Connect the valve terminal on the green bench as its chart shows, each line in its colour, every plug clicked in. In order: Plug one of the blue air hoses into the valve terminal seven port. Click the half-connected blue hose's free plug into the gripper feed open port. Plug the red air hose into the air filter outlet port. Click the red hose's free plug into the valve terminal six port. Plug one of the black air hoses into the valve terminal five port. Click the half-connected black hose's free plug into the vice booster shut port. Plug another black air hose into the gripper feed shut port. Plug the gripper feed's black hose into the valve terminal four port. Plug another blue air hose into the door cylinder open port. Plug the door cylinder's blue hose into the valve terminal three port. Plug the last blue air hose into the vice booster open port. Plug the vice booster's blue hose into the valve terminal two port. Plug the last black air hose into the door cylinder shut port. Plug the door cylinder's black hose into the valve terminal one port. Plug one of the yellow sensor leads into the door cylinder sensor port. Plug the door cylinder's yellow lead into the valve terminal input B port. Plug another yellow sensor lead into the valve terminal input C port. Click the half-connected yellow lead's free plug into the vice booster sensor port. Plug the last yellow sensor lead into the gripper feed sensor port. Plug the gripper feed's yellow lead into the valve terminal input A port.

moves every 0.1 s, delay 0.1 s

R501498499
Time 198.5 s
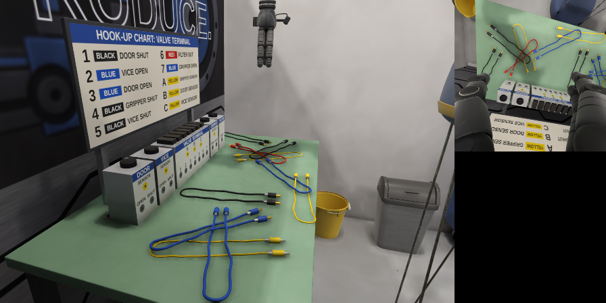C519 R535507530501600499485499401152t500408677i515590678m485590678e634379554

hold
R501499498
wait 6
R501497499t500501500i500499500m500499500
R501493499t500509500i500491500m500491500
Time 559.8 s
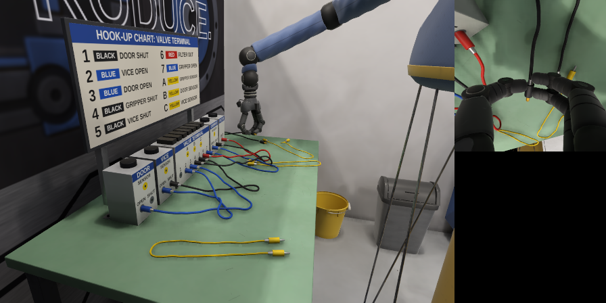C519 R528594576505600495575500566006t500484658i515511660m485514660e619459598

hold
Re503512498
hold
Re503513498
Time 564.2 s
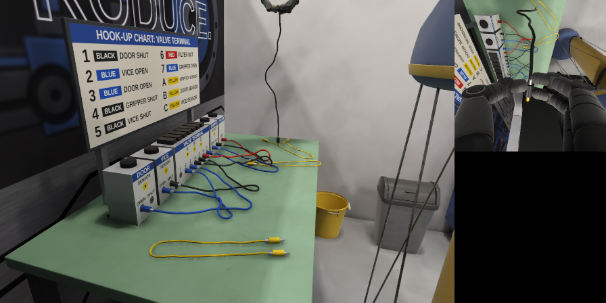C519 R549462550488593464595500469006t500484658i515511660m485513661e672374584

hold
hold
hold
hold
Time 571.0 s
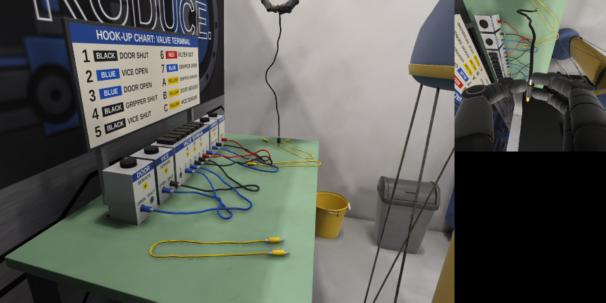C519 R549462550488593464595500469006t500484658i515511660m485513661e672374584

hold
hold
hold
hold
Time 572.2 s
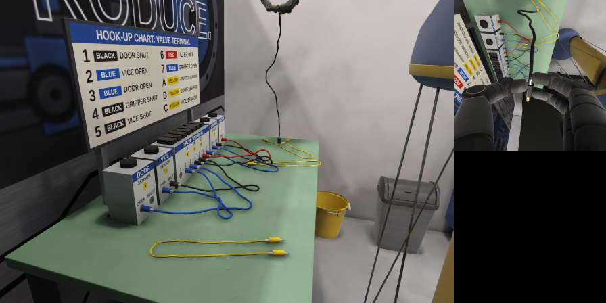C519 R549462550488593464595500469006t500484658i515511660m485513661e672374584

hold
hold
hold
hold
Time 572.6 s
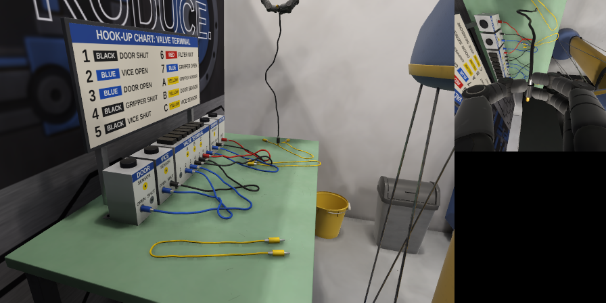C519 R549462550488593464595500469006t500484658i515511660m485513661e672374584

hold
hold
hold
hold
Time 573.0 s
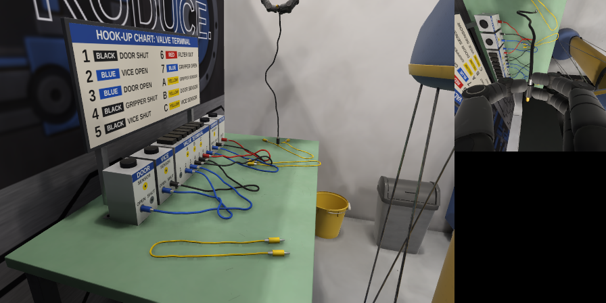C519 R549462550488593464595500469006t500484658i515511660m485513661e672374584

hold
hold
hold
hold
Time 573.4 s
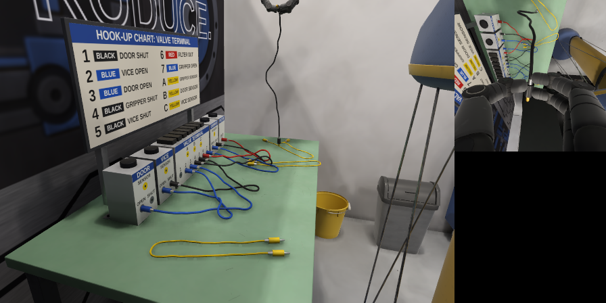C519 R549462550488593464595500469006t500484658i515511660m485513661e672374584

hold
hold
hold
hold
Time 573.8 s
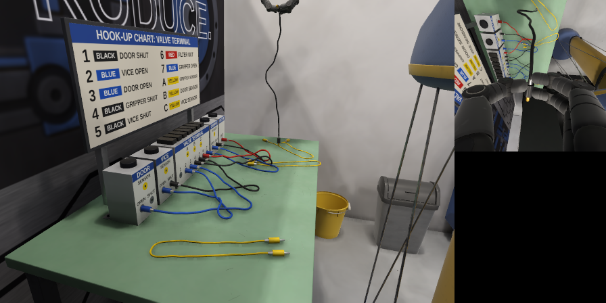C519 R549462550488593464595500469006t500484658i515511660m485513661e672374584

hold
hold
hold
hold
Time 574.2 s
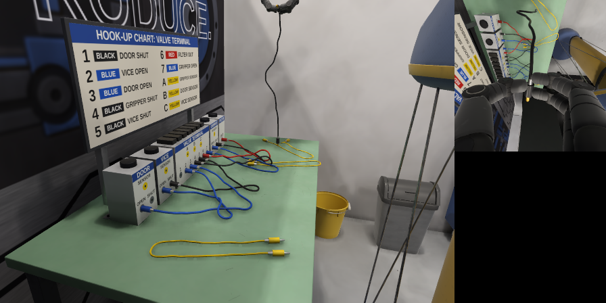C519 R549462550488593464595500469006t500484658i515511660m485513661e672374584

hold
hold
hold
hold
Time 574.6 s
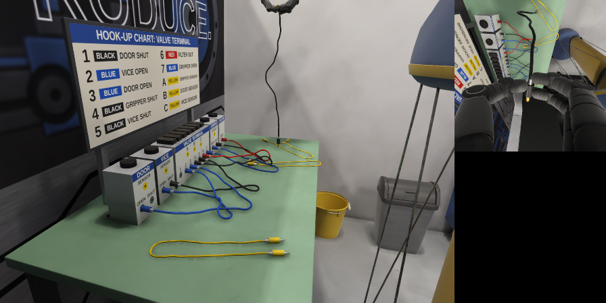C519 R549462550488593464595500469006t500484658i515511660m485513661e672374584

hold
hold
hold
hold
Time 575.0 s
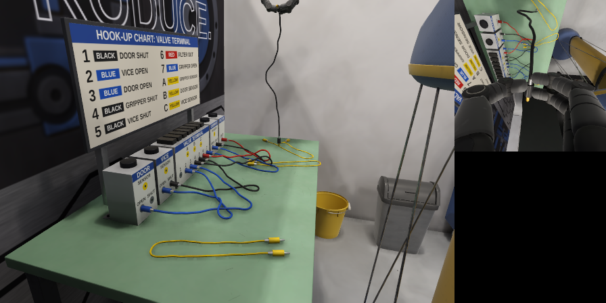C519 R549462550488593464595500469006t500484658i515511660m485513661e672374584

hold
hold
hold
hold
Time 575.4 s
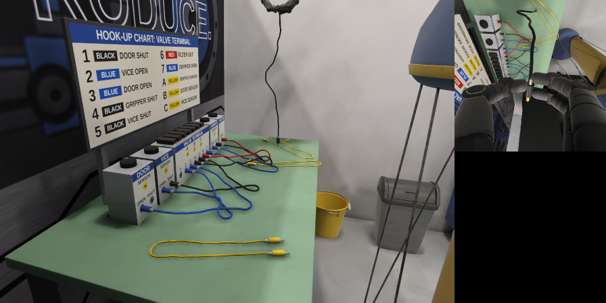C519 R549462550488593464595500469006t500484658i515511660m485513661e672374584

hold
hold
hold
hold
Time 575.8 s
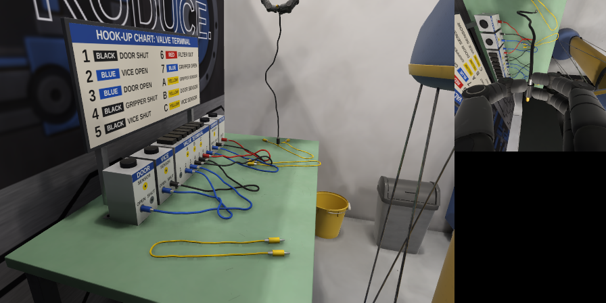C519 R549462550488593464595500469006t500484658i515511660m485513661e672374584

hold
hold
hold
hold
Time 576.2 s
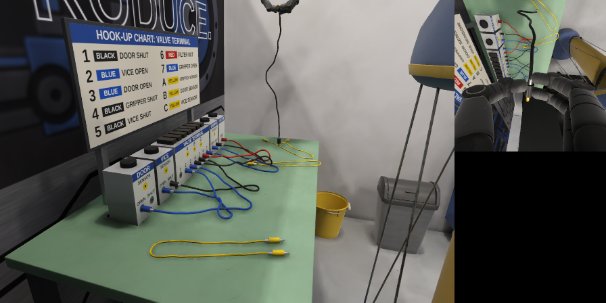C519 R549462550488593464595500469006t500484658i515511660m485513661e672374584

hold
hold
hold
hold
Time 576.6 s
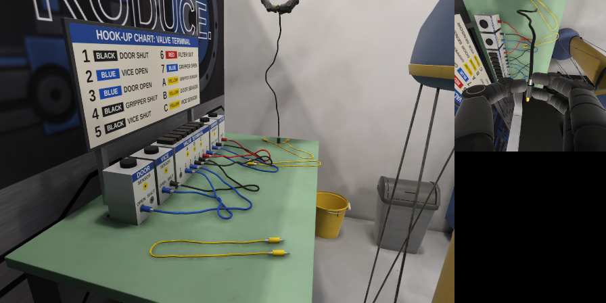C519 R549462550488593464595500469006t500484658i515511660m485513661e672374584

hold
hold
hold
hold
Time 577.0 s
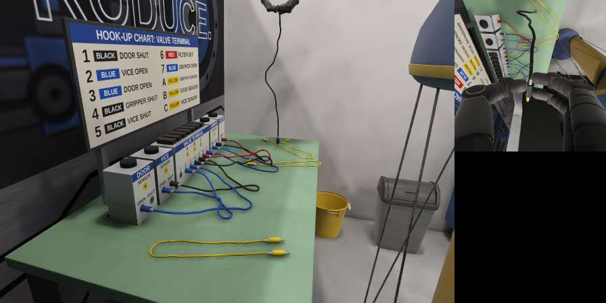C519 R549462550488593464595500469006t500484658i515511660m485513661e672374584

hold
hold
hold
hold
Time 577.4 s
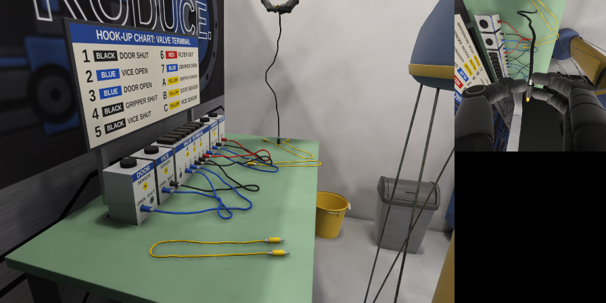C519 R549462550488593464595500469006t500484658i515511660m485513661e672374584

hold
hold
hold
hold
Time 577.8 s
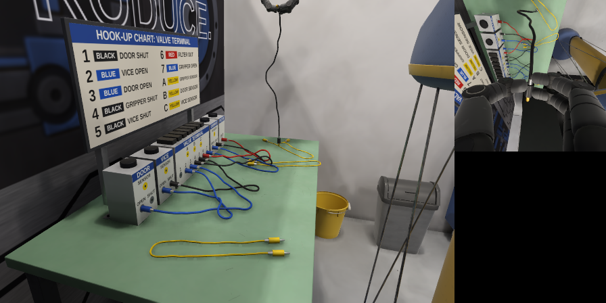C519 R549462550488593464595500469006t500484658i515511660m485513661e672374584

hold
hold
hold
hold
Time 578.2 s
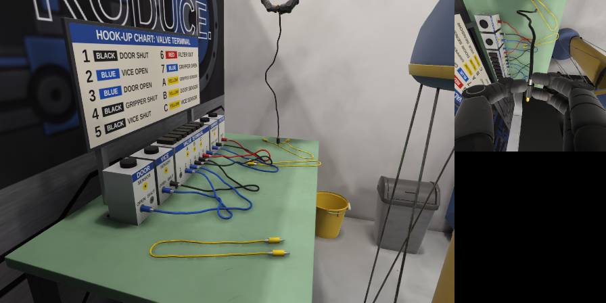C519 R549462550488593464595500469006t500484658i515511660m485513661e672374584

hold
hold
hold
hold
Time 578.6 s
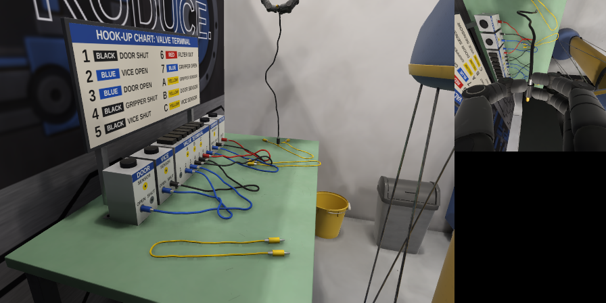C519 R549462550488593464595500469006t500484658i515511660m485513661e672374584

hold
hold
hold
hold
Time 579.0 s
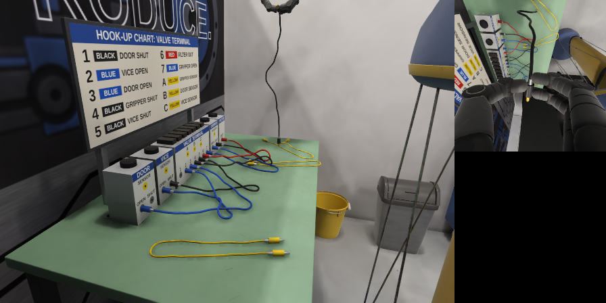C519 R549462550488593464595500469006t500484658i515511660m485513661e672374584

hold
hold
hold
hold
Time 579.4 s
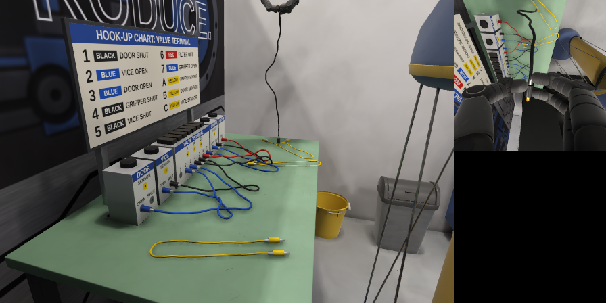C519 R549462550488593464595500469006t500484658i515511660m485513661e672374584

hold
hold
hold
hold
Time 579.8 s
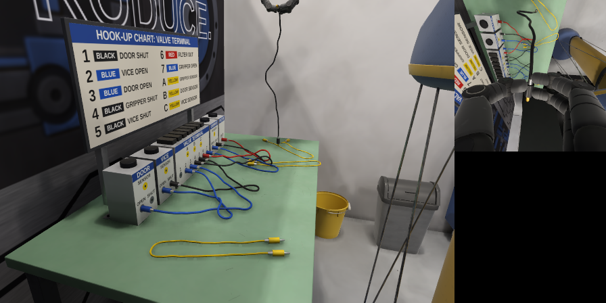C519 R549462550488593464595500469006t500484658i515511660m485513661e672374584

hold
hold
hold
hold
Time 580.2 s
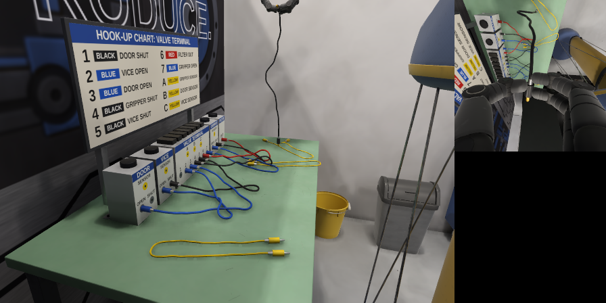C519 R549462550488593464595500469006t500484658i515511660m485513661e672374584

hold
hold
hold
hold
hold
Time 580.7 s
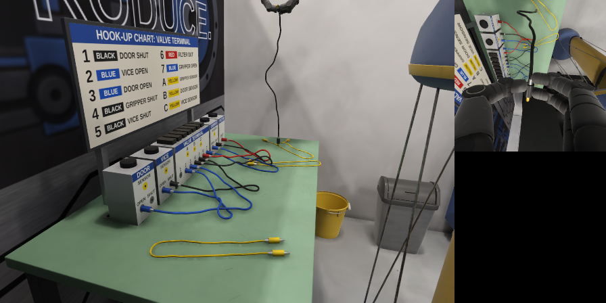C519 R549462550488593464595500469006t500484658i515511660m485513661e672374584

hold
hold
hold
hold
